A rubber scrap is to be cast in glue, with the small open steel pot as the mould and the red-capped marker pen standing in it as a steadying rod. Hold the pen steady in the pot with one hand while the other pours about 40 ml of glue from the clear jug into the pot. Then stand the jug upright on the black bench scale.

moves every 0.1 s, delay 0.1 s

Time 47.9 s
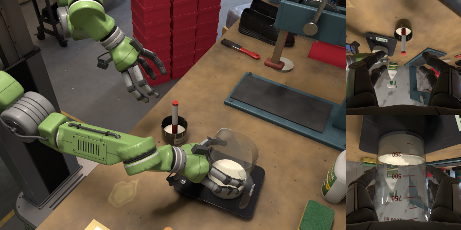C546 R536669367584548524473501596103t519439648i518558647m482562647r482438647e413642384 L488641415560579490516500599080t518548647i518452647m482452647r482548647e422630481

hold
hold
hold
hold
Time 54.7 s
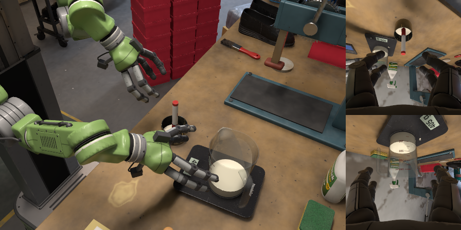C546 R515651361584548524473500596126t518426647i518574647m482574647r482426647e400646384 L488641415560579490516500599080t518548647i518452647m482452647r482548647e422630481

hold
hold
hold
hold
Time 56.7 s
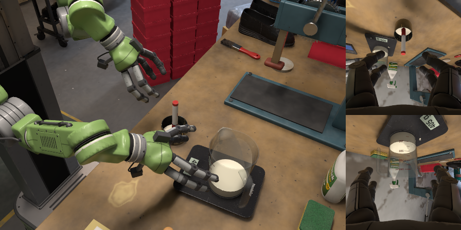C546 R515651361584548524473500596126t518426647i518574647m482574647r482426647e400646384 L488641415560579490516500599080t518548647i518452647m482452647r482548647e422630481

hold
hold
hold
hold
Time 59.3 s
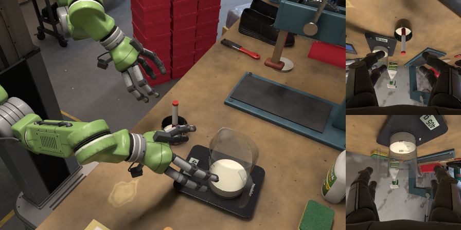C546 R515651361584548524473500596126t518426647i518574647m482574647r482426647e400646384 L488641415560579490516500599080t518548647i518452647m482452647r482548647e422630481

done
